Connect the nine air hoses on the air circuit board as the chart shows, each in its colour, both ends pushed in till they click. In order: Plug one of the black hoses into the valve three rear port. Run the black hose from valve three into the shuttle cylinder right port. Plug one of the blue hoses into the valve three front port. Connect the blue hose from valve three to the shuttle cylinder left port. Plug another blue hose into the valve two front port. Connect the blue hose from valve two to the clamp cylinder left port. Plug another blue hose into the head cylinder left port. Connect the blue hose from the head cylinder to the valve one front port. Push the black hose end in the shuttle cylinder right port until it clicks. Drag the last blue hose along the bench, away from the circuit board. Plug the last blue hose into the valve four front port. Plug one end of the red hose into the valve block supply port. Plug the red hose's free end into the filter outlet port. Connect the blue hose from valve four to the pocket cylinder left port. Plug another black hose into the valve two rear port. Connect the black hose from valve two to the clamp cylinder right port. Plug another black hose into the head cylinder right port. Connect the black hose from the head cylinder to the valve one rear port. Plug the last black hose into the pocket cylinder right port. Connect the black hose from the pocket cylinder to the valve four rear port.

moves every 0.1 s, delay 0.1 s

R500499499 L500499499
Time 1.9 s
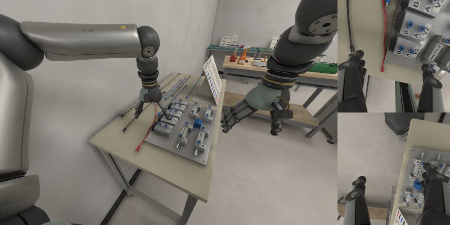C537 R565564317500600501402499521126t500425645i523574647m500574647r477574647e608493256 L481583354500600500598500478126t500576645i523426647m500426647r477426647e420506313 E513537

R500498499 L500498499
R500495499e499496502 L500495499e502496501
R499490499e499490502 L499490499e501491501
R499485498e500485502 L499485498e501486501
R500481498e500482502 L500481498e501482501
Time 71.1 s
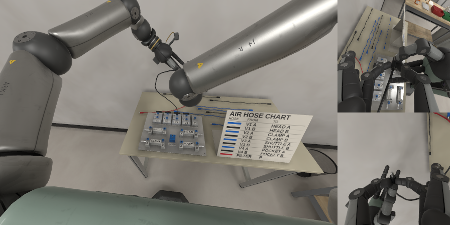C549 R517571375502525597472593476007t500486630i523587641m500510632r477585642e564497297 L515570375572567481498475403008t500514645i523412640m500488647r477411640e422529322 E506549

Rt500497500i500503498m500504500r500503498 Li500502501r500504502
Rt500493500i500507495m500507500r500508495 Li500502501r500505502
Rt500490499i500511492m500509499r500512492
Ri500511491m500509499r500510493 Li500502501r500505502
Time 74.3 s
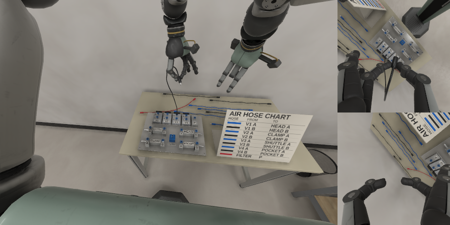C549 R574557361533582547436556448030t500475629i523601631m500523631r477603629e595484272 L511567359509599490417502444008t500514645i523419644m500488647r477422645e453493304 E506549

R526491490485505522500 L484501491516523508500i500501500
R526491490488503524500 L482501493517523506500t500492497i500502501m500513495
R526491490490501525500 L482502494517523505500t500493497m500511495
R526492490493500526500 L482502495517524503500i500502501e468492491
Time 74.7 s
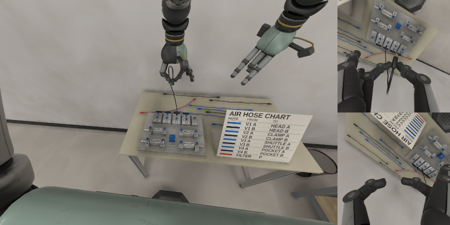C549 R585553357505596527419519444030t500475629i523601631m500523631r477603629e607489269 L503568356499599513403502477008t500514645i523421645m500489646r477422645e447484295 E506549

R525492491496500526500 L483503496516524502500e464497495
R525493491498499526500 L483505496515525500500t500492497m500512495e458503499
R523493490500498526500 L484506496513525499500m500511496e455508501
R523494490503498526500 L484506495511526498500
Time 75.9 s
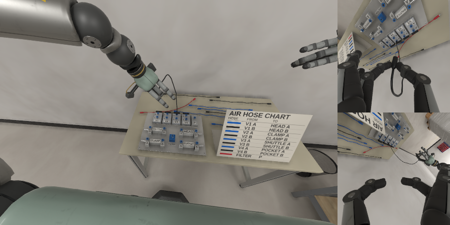C549 R609547349426561528439455435030t500475629i523601631m500523631r477603629e633514257 L488584350535588531434500575007t500514644i523422645m500489646r477422645e397497293 E506549

L498556500t500491497i500501500m500513495r500501500
L500557500t500492497m500512495e502537527
L501558500t500490496m500514494e503542527
L501557501t500488495m500517492r500499500e503546525
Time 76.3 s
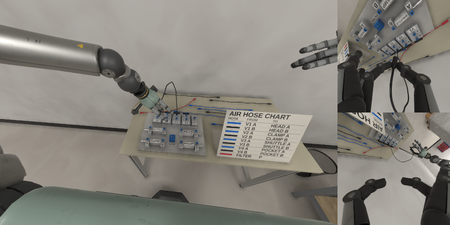C549 R609547349426561527438455435030t500475629i523601631m500523631r477603629e633514257 L488609350536588530436500576007t500514645i523423645m500489646r477423645e396512303 E506549

L501558502t500487494i500499500m500519491
R498498499 L502552503t500485493m500521489
L503548502t500484493m500524488e509536515
L504539503e508535512
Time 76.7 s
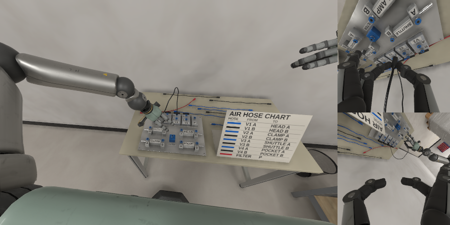C549 R609547349426562527438455435030t500475629i523601631m500523631r477603629e634514257 L489633351536588530436500576007t500514644i523422645m500489646r477422645e398530313 E506549

L504530503t500484493e507528509
L503520502t500487494m500520490
L501512501t500488495i500501500m500518492r500501500
L499505500t500493498m500510496
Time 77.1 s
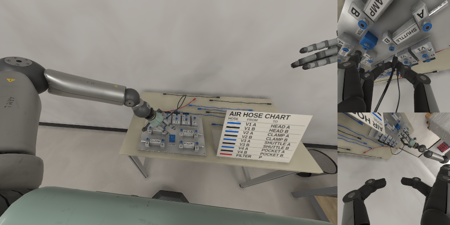C549 R609547349426562527438455435030t500475629i523601631m500523631r477603629e633514256 L491645353536588530435500576007t500514644i523422645m500489646r477422645e401541316 E506549

hold
L499499499t500493497
hold
hold
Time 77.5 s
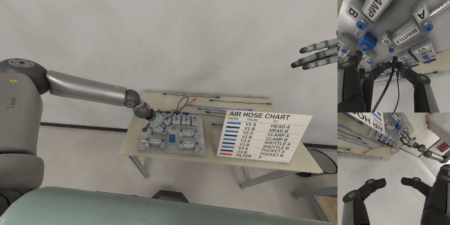C549 R609547349426561527439455435030t500475629i523601631m500523631r477603629e633514257 L491646353536588530435500576008t500514645i523423645m500489646r477423645e401542317 E506549

hold
R497499499 L498499500
R496499499
L498499500
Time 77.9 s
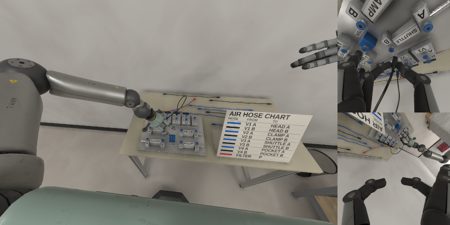C549 R609547349426562527439455435030t500475629i523601631m500523631r477603629e633514257 L491646353536588530435500576008t500514645i523423645m500489646r477423645e401542317 E506549

hold
R498499498
hold
hold
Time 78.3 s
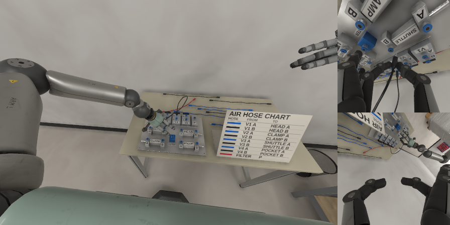C549 R609547349426561527439455435030t500475629i523601631m500523631r477603629e634515256 L491646353536588530435500576008t500514645i523423645m500489646r477423645e401542317 E506549

L499500498500500498500
L500501496499500494500
L500503495498501491500
L500503495498501491500
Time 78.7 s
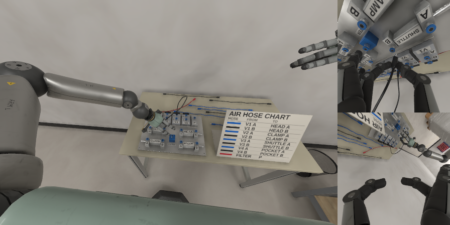C549 R609547349426561527439455435030t500475629i523601631m500523631r477603629e634515256 L491647352541586529436505576008t500514645i523423645m500489646r477423645e399544316 E506549

L500503496498500492500
L501502496499500494500
hold
hold
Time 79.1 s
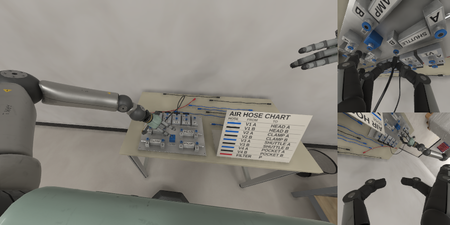C549 R609547349426562527438455435030t500475629i523601631m500523631r477603629e634515256 L493648351550582527437513576008t500514645i523423645m500489646r477423645e394548313 E506549

hold
hold
hold
hold
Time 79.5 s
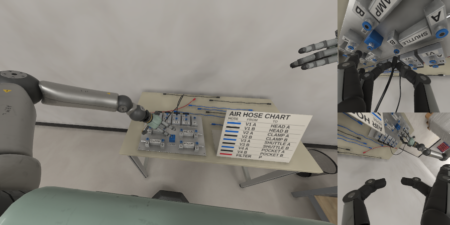C549 R609547349426561527439455435030t500475629i523601631m500523631r477603629e634515256 L492648351550582527437513577008t500514645i523423645m500489646r477423645e393549312 E506549

L498500498
L498502498
L498504499
L499504499
L499503499
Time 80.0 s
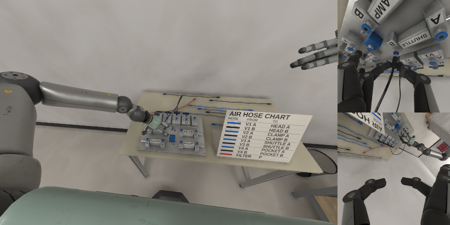C549 R609547349426561527439455435030t500475629i523601631m500523631r477603629e634515256 L492649351550582527437513576008t500514645i523423645m500489646r477423645e393549312 E506549

L499502499
L499502499t500492497i500499500m500512495r500499500
L499501499t500493497m500511495
Lm500510496
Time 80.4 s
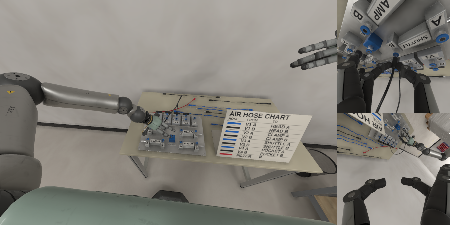C549 R609547349426561527439455435030t500475629i523601631m500523631r477603629e634515257 L492650351550582527437513576006t500513644i523423645m500489646r477422645e393550313 E506549

hold
Lt500494498
hold
Lt500493497m500511496
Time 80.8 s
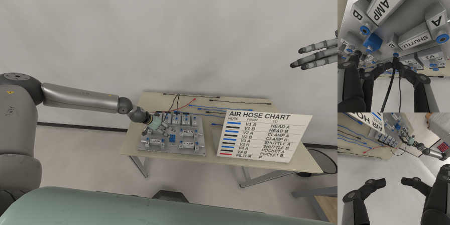C549 R609547349426561527439455435030t500475629i523601631m500523631r477603629e634515257 L492650351550582527437513576005t500512644i523422645m500490645r477422645e393550313 E506549

Lt500490496m500515494
Lm500516493
L499501500m500517492
L499502500t500490496
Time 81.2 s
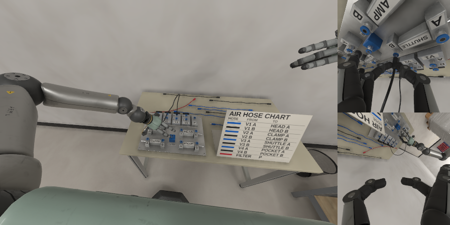C549 R609547349426561527439455435030t500475629i523601631m500523631r477603629e634515257 L492650351550582527437513576004t500512644i523422645m500491646r477422645e393550313 E506549

L499505499t500488495m500519491
L499507499t500486494m500522489
L499509499t500483492m500526486
L498510499t500481491m500529483
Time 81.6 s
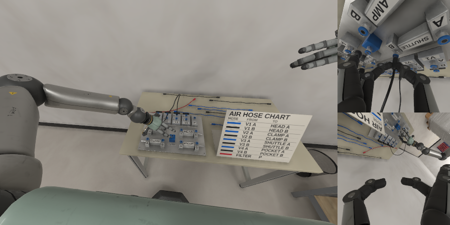C549 R609547349426561527439455435030t500475629i523601631m500523631r477603629e634515257 L492652351550582528437513577003t500512644i523422645m500491645r477422645e393551313 E506549

L498508499t500479489m500532480
Lt500477487m500535477
L499500498
L498498498
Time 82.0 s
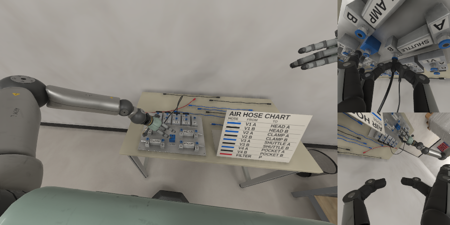C549 R609547349426561527439455435030t500475629i523601631m500523631r477603629e634515257 L492654351550582528437513577001t500510643i523422645m500491645r477422645e394553313 E506549

L499496498
L499495499t500483491i500501500m500530482r500501500
L499494499m500530482
Lt500480489m500533479
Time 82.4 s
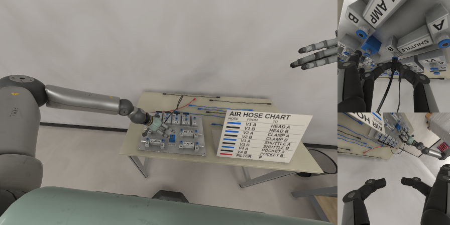C549 R609547349426561527439455435030t500475629i523601631m500523631r477603629e634515256 L492653351550582527437513577003t500511644i523423645m500490646r477423645e394552312 E506549

Lt500477487m500536475
hold
L499496499t500480490m500531481
Lt500492497m500513495
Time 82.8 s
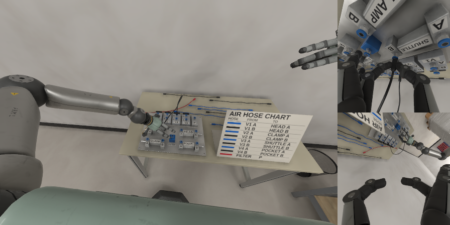C549 R609547349426561527439455435030t500475629i523601631m500523631r477603629e634515256 L492653351550582527437513576005t500512644i523423645m500490646r477423645e394552312 E506549

Lt500500499m500501500
Lt500501500m500500499
Lm500500499
Lm500500499
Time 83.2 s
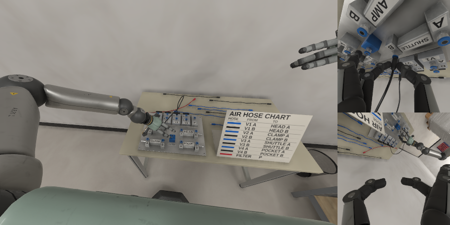C549 R609547349426562527439455435030t500475629i523601631m500523631r477603629e634515256 L492652351550582527437513576009t500515645i523423645m500488648r477423645e394552313 E506549

Lt500501499m500499499
Lt500506499i500493497m500493499r500493497
Lt500509499i500484491m500491499r500484491
Lt500507500i500481489m500493500r500483491
Lt500503501i500484490m500497501r500484490
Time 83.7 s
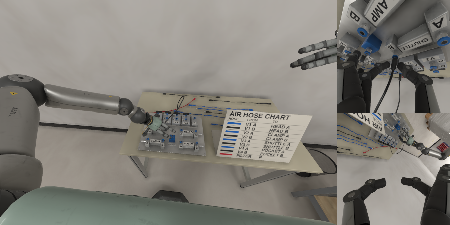C549 R609547349426561527439455435030t500475629i523601631m500523631r477603629e634515256 L492652351550582527437513576018t500519644i523417643m500483646r477417643e394552313 E506549

Li500489492r500488491
Li500493494m500501500
L497498497
L495496495i500497498r500496496
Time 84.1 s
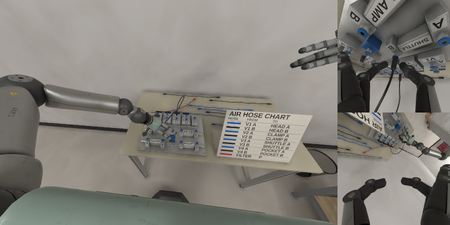C549 R609547349426561527439455435030t500475629i523601631m500523631r477603629e634515256 L492652351550582527437513576025t500522645i523402633m500479647r477402633e394552313 E506549

L491493492i500498498r500497498
L488490488i500496496
L486484486i500497497r500496496e482497486
L485477485e480495484
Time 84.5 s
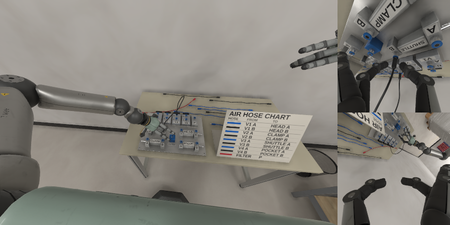C549 R609547349426561527439455435030t500475629i523601631m500523631r477603629e634515256 L489650348550582527437513576024t500522645i523400632m500480646r477400632e389550310 E506549

L487466488
L490457490
R499499499 L495448494
L498442497e493471489
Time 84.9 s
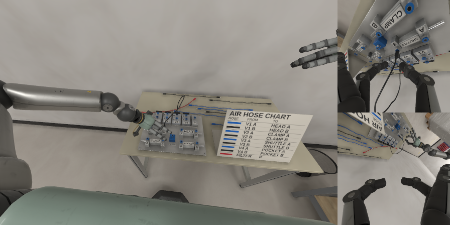C549 R609546349426562527438455435030t500475629i523601631m500523631r477603629e634514257 L484635343550582528437513576024t500522645i523398629m500480646r477398629e381545302 E506549

L500439498e496468490
L500437499e498469490
L500440499499500500500e499472490
L500443499e499475490
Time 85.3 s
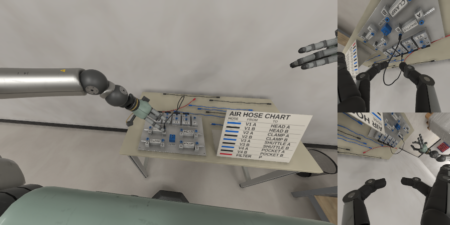C549 R609547349426562527439455435030t500475629i523601631m500523631r477603629e634514257 L483610342550582528437513577024t500522645i523398629m500480646r477398629e378533297 E506549

L500455499e501481493
L499470500e502487496
L499485500
L500495499
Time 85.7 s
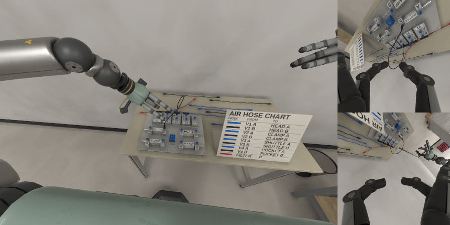C549 R609547349426561527439455435030t500475629i523601631m500523631r477603629e634514257 L483591342550582527437513576024t500522645i523398629m500480646r477398629e378524293 E506549

hold
L499499499
hold
B505498500
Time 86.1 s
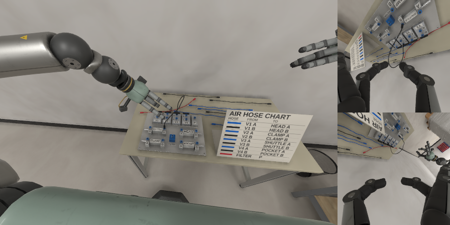C549 R609547349426562527438455435030t500475629i523601631m500523631r477603629e634514257 L483590342550582527437513576024t500522645i523398629m500480646r477398629e378523293 E506549

B514494500
B524489501
B533485501
B542482500
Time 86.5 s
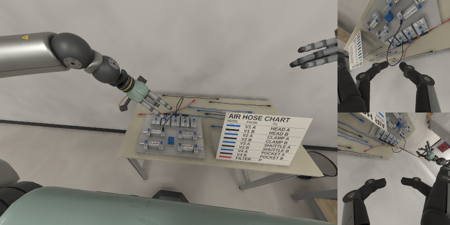C549 R609546350426562528438455435030t500475629i523601631m500523631r477603629e633514257 L484590343550582527437513576024t500522645i523398629m500480646r477398629e379524293 E506549

B548480500
B550478501
B550478501
B548479501
